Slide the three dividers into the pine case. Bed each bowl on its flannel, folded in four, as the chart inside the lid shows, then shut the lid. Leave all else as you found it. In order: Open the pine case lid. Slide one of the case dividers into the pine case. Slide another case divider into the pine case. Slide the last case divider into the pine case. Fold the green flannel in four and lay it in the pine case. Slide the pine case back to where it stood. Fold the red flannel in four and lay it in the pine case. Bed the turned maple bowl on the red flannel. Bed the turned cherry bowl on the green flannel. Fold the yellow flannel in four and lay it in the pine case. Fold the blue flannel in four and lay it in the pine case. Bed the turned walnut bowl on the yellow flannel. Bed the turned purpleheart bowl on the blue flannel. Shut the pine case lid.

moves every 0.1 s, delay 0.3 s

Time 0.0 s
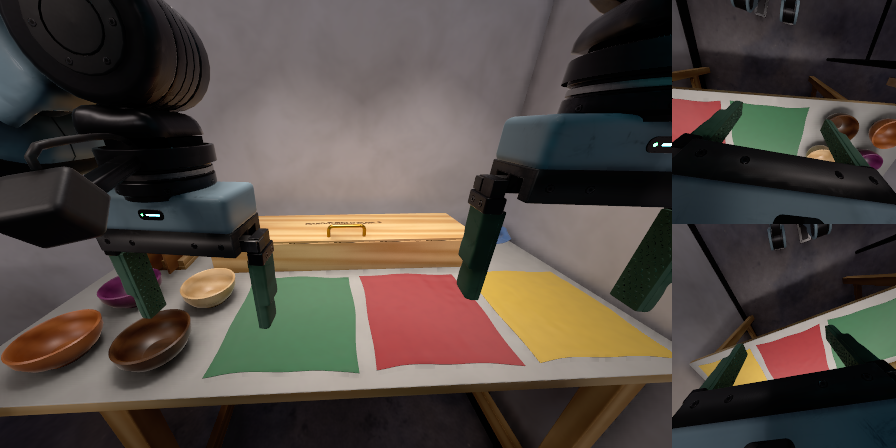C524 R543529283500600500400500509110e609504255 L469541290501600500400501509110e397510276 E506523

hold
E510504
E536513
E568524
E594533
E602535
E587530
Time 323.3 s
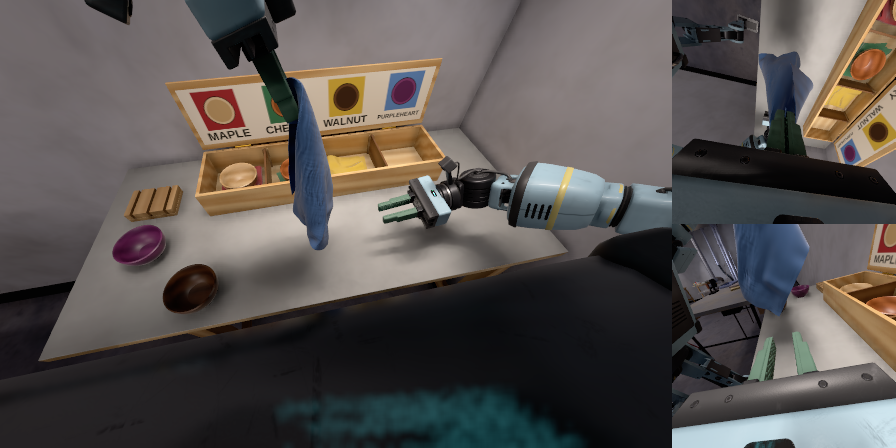C556 R525597326404516479479500598025e628555287 L486535317529596507479500598002e407502276 E488555

hold
hold
hold
hold
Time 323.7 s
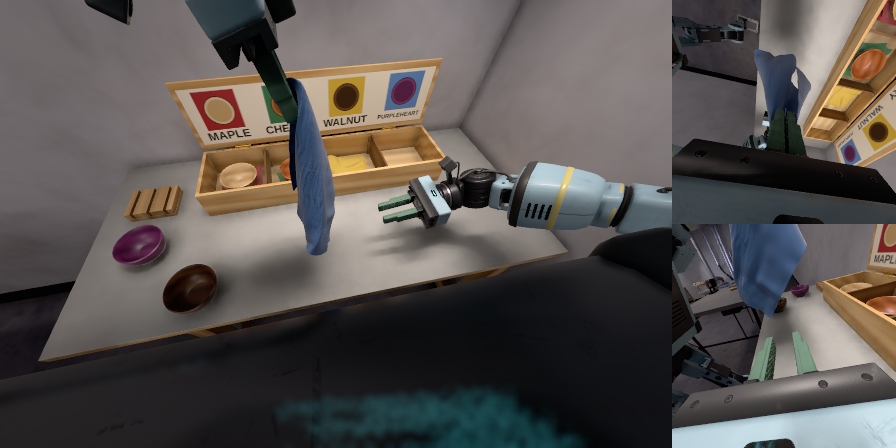C556 R525597326404517479479500598025e628555287 L486535317529596507479500598002e407502276 E488555

hold
hold
hold
hold
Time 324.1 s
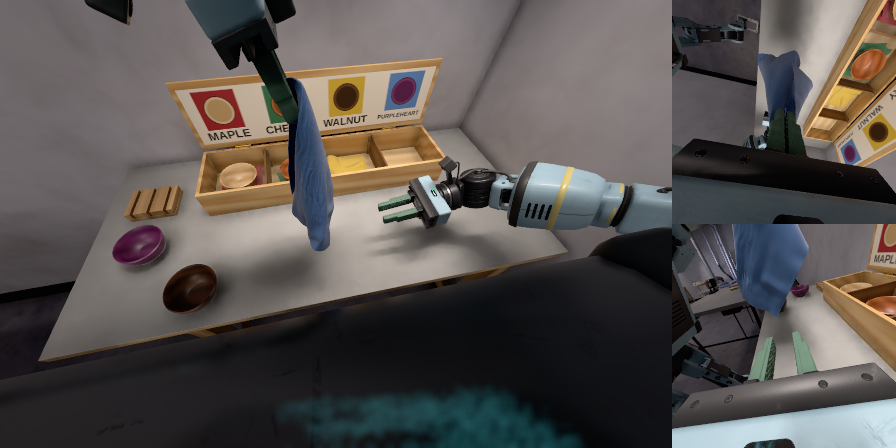C556 R525597326404517479479500598025e628555287 L486535317529596507479500598002e407502276 E488555

hold
hold
hold
hold
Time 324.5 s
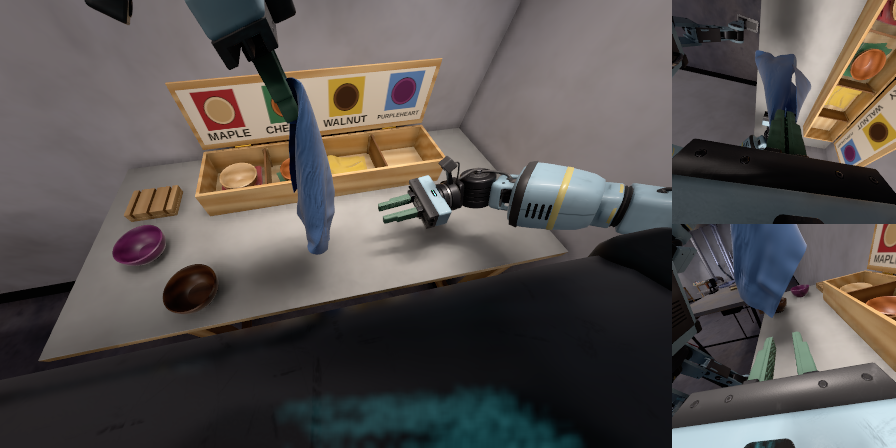C556 R525597326404517479479500598025e628555287 L486535317529596507479500598002e407502276 E488555

hold
hold
hold
hold
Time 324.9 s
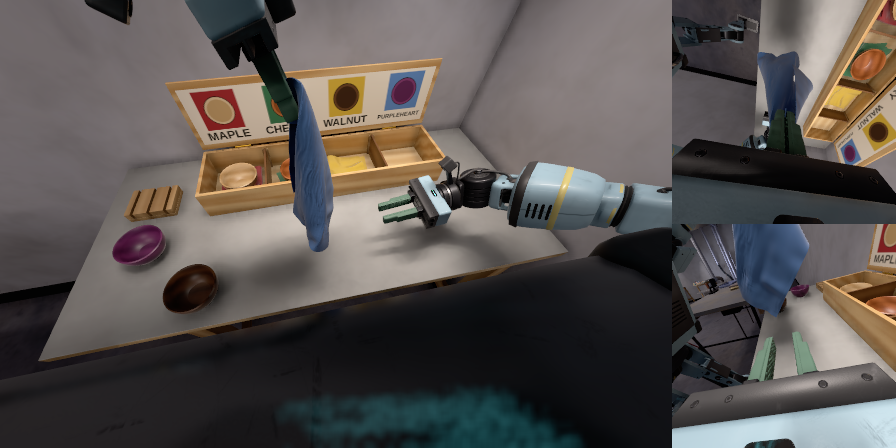C556 R525597326404517479479500598025e628555287 L486535317529596507479500598002e407502276 E488555

hold
hold
hold
hold
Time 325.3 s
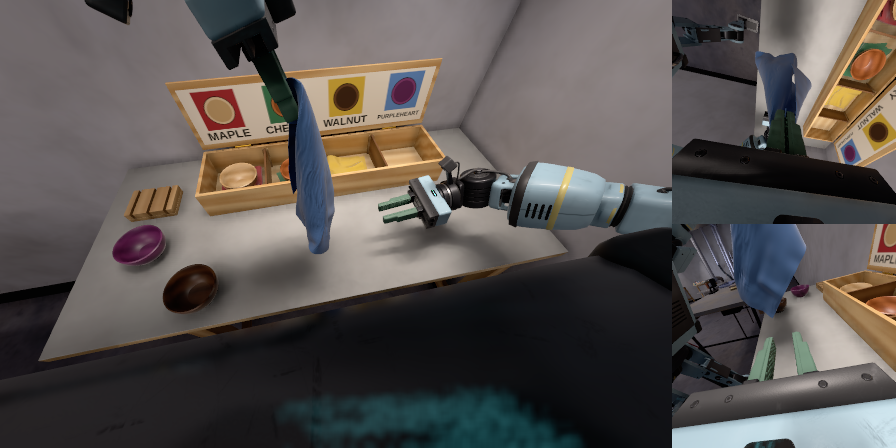C556 R525597326404517479479500598025e628555287 L486535317529596507479500598002e407502276 E488555

hold
hold
hold
hold
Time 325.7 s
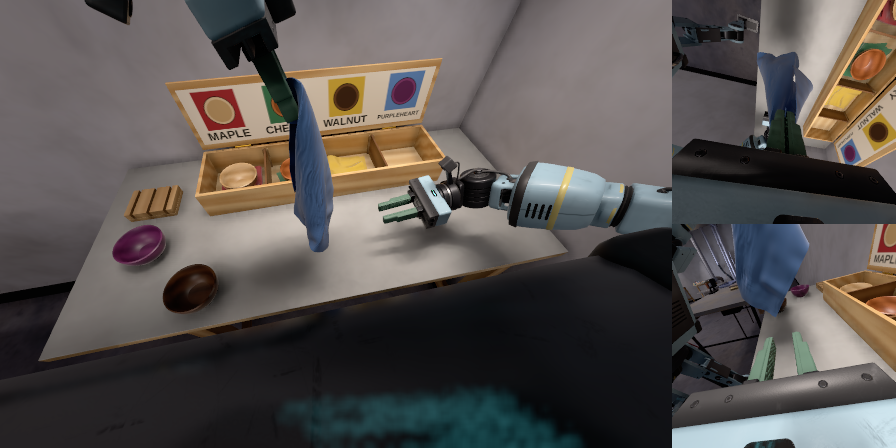C556 R525597326404517479479500598025e628555287 L486535317529596507479500598002e407502276 E488555

hold
hold
R500499500 L499500501500497500500
R499498500 L499501503501493500500
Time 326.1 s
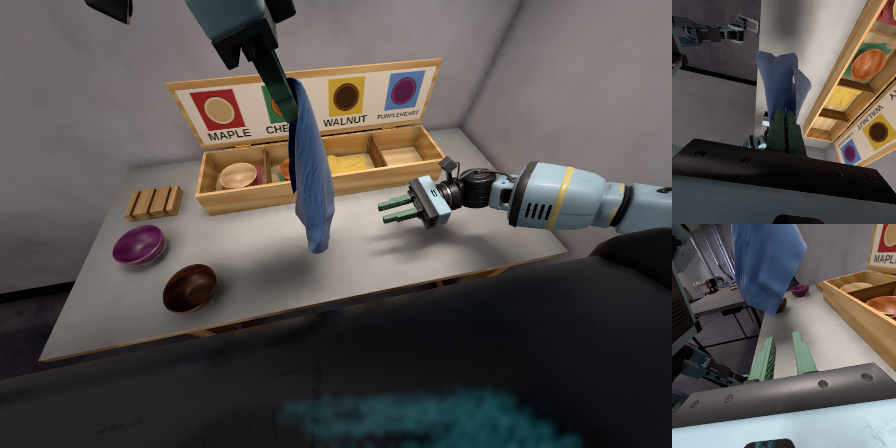C556 R525597326404517479479500598025e628555287 L486535317529596507479500598002e407502276 E488555

R498497501 L498502505502489499500
R498496502 L498502506503487499500
R497496502 L498502506504486499500
R497496501 L498502505504485499500e496492493
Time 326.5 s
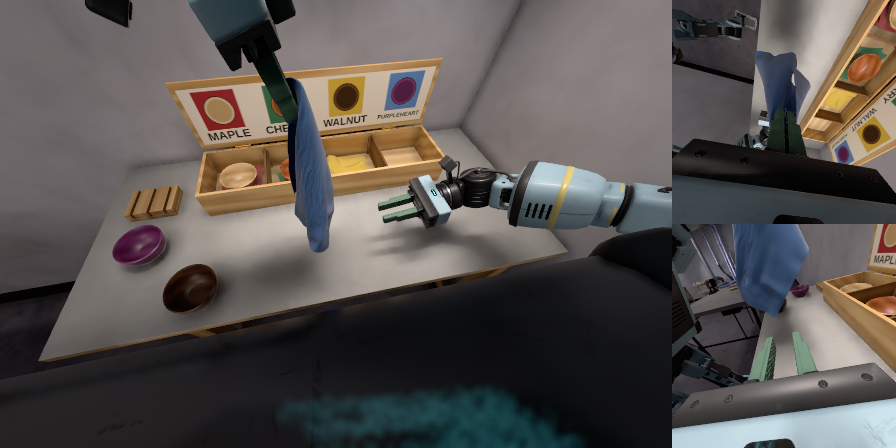C556 R525597326404517479479500598025e628555287 L486535318528595509472499596002e407502275 E488555

R498496501 L497503506503485499500e497491493
R498495502500500501500 L497502506503485499500
R497496502 L497502506503485499500
R497497501 L497503506504485499500
